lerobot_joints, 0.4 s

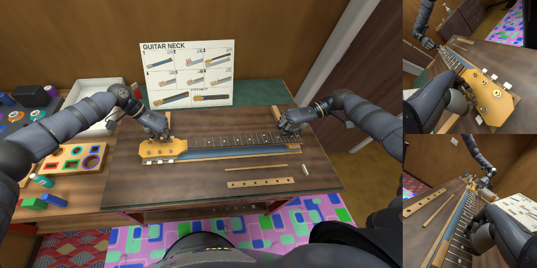R joints 43 61 -54 59 132 -86 -101, 469 -395 931, -7 34 -94, 9 94 33, 0, tips 21 44 80, 19 40 121, 6 43 75, -10 40 66, -22 39 60. L joints 65 30 -79 72 106 -72 -79, 527 92 923, 0 1 -100, 38 92 1, 9, tips 15 -29 124, 15 -64 126, 7 -44 74, -10 -40 66, -22 -40 59. Torso joints 788. Base. Head -9 54. Camera 122 -10 1492, 58 -9 -81, -16 -99 0
{"right_j1.pos": 42.9, "right_j2.pos": 61.1, "right_j3.pos": -54.2, "right_j4.pos": 59.1, "right_j5.pos": 131.6, "right_j6.pos": -86.4, "right_j7.pos": -101.3, "right_grip.pos": 0, "right_thumb_x.pos": 21.0, "right_thumb_y.pos": 44.2, "right_thumb_z.pos": 80.2, "right_index_x.pos": 19.1, "right_index_y.pos": 40.3, "right_index_z.pos": 120.9, "right_middle_x.pos": 5.8, "right_middle_y.pos": 43.2, "right_middle_z.pos": 74.5, "right_ring_x.pos": -10.0, "right_ring_y.pos": 40.2, "right_ring_z.pos": 66.0, "right_little_x.pos": -22.0, "right_little_y.pos": 38.8, "right_little_z.pos": 60.1, "left_j1.pos": 65.2, "left_j2.pos": 29.6, "left_j3.pos": -79.0, "left_j4.pos": 72.1, "left_j5.pos": 106.4, "left_j6.pos": -72.3, "left_j7.pos": -79.0, "left_grip.pos": 10, "left_thumb_x.pos": 15.3, "left_thumb_y.pos": -29.4, "left_thumb_z.pos": 124.2, "left_index_x.pos": 15.0, "left_index_y.pos": -64.0, "left_index_z.pos": 125.5, "left_middle_x.pos": 6.7, "left_middle_y.pos": -43.6, "left_middle_z.pos": 73.6, "left_ring_x.pos": -9.7, "left_ring_y.pos": -40.4, "left_ring_z.pos": 65.9, "left_little_x.pos": -21.7, "left_little_y.pos": -39.8, "left_little_z.pos": 58.7, "t1.pos": 788.2, "forward.pos": 0.0, "left.pos": 0.0, "turn_left.pos": 0.0, "pan.pos": -9.0, "tilt.pos": 54.0}

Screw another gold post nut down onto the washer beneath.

{"right_j1.pos": 42.8, "right_j2.pos": 60.8, "right_j3.pos": -54.3, "right_j4.pos": 58.4, "right_j5.pos": 131.4, "right_j6.pos": -86.5, "right_j7.pos": -101.7, "right_grip.pos": 0, "right_thumb_x.pos": 21.0, "right_thumb_y.pos": 44.3, "right_thumb_z.pos": 80.3, "right_index_x.pos": 20.9, "right_index_y.pos": 33.2, "right_index_z.pos": 118.1, "right_middle_x.pos": 5.8, "right_middle_y.pos": 43.1, "right_middle_z.pos": 74.6, "right_ring_x.pos": -10.0, "right_ring_y.pos": 40.2, "right_ring_z.pos": 65.9, "right_little_x.pos": -22.5, "right_little_y.pos": 38.3, "right_little_z.pos": 60.5, "left_j1.pos": 64.3, "left_j2.pos": 40.1, "left_j3.pos": -83.7, "left_j4.pos": 91.4, "left_j5.pos": 87.6, "left_j6.pos": -46.9, "left_j7.pos": -30.3, "left_grip.pos": 10, "left_thumb_x.pos": 15.4, "left_thumb_y.pos": -29.3, "left_thumb_z.pos": 124.1, "left_index_x.pos": 15.1, "left_index_y.pos": -63.2, "left_index_z.pos": 125.5, "left_middle_x.pos": 6.6, "left_middle_y.pos": -43.6, "left_middle_z.pos": 73.3, "left_ring_x.pos": -9.7, "left_ring_y.pos": -40.5, "left_ring_z.pos": 66.1, "left_little_x.pos": -20.7, "left_little_y.pos": -38.8, "left_little_z.pos": 59.7, "t1.pos": 789.0, "forward.pos": 0.0, "left.pos": 0.0, "turn_left.pos": 0.0, "pan.pos": -9.0, "tilt.pos": 54.0}
